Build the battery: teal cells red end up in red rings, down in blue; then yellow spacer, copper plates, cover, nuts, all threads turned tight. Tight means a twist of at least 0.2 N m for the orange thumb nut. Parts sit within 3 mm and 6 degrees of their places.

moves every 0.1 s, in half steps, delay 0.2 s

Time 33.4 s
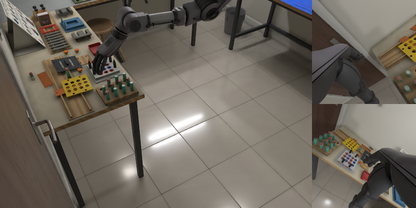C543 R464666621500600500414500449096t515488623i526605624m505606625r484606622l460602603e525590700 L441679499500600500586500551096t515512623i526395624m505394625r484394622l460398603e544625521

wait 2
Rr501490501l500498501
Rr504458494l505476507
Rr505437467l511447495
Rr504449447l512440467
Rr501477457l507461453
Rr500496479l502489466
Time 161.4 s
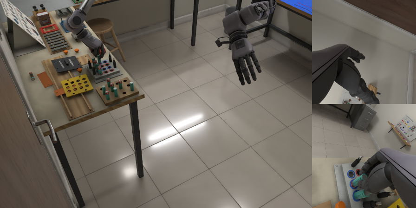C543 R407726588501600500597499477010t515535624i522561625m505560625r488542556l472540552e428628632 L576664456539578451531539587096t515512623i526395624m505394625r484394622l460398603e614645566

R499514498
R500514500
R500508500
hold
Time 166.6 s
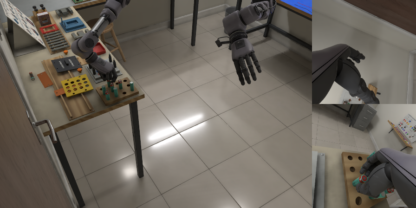C543 R428729538500600500599500485025t515527624i522567626m505567626r489540566l473538559e447643592 L576664456539578451531539587096t515512623i526395624m505394625r484394622l460398603e614645566

Rt500503501i499494500m500494500
Rt500503501i499494500m500494500
Rt500499500i500497500m500497500
Rt501508497i500496498m500497498r500500499
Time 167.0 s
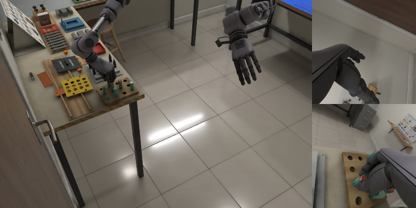C543 R428729538500600500599500485013t515531625i521559626m505559626r489540566l473538559e447643592 L576664456539578451531539587096t515512623i526395624m505394625r484394622l460398603e614645566

Rt502517494i499493497m500494496r500500497l500500498
Rt502523492i499491496m500492495
R500498500t502520493r500500497l500500497
R500488500t502520493i499490496m500491496r500500497
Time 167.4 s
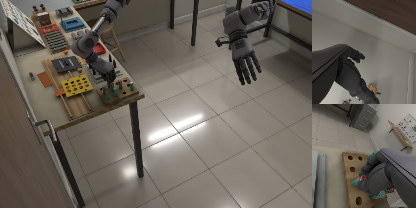C543 R428729538500600500599500485011t515532624i521558625m505558625r489540564l473538558e447643592 L576664456539578451531539587096t515512623i526395624m505394625r484394622l460398603e614645566

R500474500l500500498
R500454500r500500497l500500498
R498438501
R496424508500502500500r500501497l500501498
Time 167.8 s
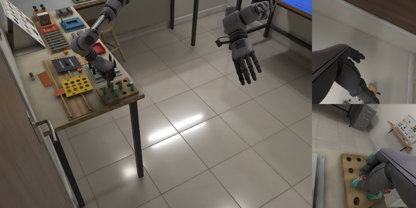C543 R428724538500600500599500485010t515533624i521558625m505558625r489540560l473538555e446643597 L576664456539578451531539587096t515512623i526395624m505394625r484394622l460398603e614645566

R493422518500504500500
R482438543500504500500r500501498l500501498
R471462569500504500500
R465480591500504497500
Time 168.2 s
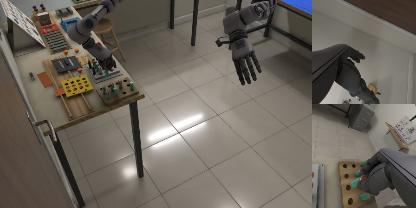C543 R427709540499600500599501484010t515533624i521558625m505558625r488541557l473539553e443642606 L576664456539578451531539587096t515512623i526395624m505394625r484394622l460398603e614645566

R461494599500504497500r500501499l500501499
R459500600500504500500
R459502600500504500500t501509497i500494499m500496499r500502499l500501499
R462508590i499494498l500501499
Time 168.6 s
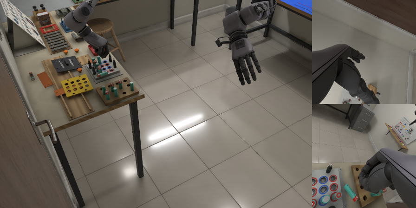C543 R419706560500600500598500481000t516544621i521553623m505551622r488542556l472539552e431632626 L576664456539578451531539587096t515512623i526395624m505394625r484394622l460398603e614645566

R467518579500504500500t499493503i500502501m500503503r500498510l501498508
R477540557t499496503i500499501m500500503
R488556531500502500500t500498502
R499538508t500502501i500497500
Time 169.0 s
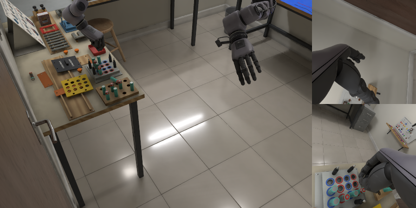C543 R411709579499600500598501478000t515541623i521554624m505552624r488541561l473538555e422618639 L575664456539578451531539587096t515512623i526395624m505394625r484394622l460398603e614645566

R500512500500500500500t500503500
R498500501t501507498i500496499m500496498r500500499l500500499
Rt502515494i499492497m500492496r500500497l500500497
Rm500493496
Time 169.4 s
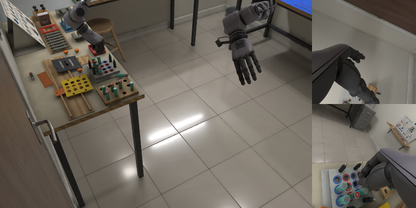C543 R411715581500600500597500477000t515541624i521552625m505551626r489541566l473538559e425622638 L575664456539578451531539587096t515512623i526395624m505394625r484394622l460398603e614645566

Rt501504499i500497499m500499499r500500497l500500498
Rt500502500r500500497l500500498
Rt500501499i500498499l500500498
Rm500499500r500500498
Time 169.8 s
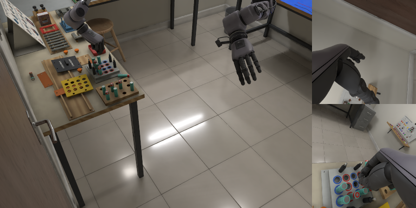C543 R411715581500600500597500477000t515542624i521552625m505549625r489541562l473538556e425622638 L576664456539578451531539587096t515512623i526395624m505394625r484394622l460398603e614645566

Rt500496501i501506502m500497497
Rt499480503i502524504m500490485r500500501
Rt499470503i504540502m500489466r500500503l500500501
Rt500459500i504540499m500496458r500500505l500500503
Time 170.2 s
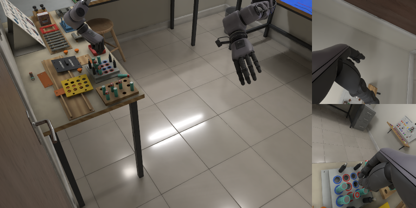C543 R411715581500600500597500477002t515536625i522560628m505545620r489541560l473538555e425622638 L576664456539578451531539587096t515512623i526395624m505394625r484394622l460398603e614645566

Rt501464497i503528496m500504468r500500505l500500504
Rt501476496i502516496l500500504
hold
Rm500501498
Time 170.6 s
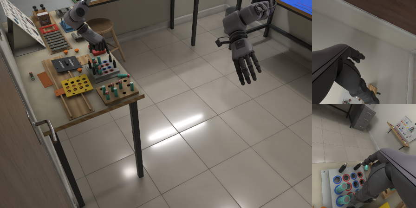C543 R411715581500600500597500477061t515495625i525600626m505542577r489540565l473538558e425622638 L576664456539578451531539587096t515512623i526395624m505394625r484394622l460398603e614645566

Rt500498499i500501500
hold
Rt500499500
hold
R503500498t500508502i500498501
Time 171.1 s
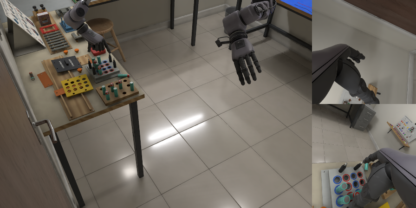C543 R411715581500600500597500477072t515488623i526605625m505543574r489541566l473538560e425622638 L576664456539578451531539587096t515512623i526395624m505394625r484394622l460398603e614645566

R514500492500498500500t500512502i499494501
R530502483500496500500t500514501i499491501
R550502470500492500500t500505500i499490500
R568502457500488500500t500503500
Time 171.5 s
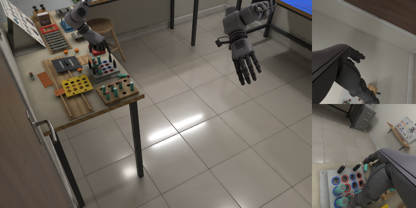C543 R414715579500600500598500479057t515499625i525598626m505543574r489541566l473538560e427624638 L575664456539578451531539587096t515512623i526395624m505394625r484394622l460398603e614645566

R576504451500488500500t500502500i500496500
R577504453500488500500
R577502453500488500500t500508500i499492501m500500498r500500499l500500499
R574508455501490502500t500501500i500498500m500501500r500499500l500500499
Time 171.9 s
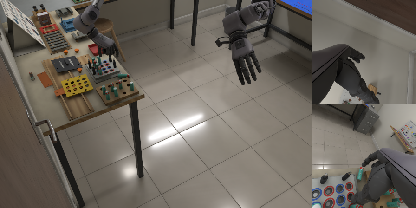C543 R428716571500600500599500486051t515502625i525592626m505543574r489541566l473538560e435631635 L576664456539578451531539587096t515512623i526395624m505394625r484394622l460398603e614645566

R563526461501490502500t500504500i500495500m500500499
R546544471500492500500t500497500i500502500m500500501l500500501
R525556484i500502500l500500501
R509558496
